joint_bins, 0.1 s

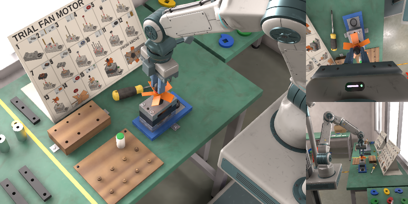R joints -84 26 -62 119 31 52 103, 403 230 167, 0 3 -100, -99 14 0, 21. Torso joints 495. Base. Camera -168 802 1117, 45 -43 -78, -69 -72 0

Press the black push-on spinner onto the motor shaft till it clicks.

129 129 129 128 129 128 127 0 128 128 128 128
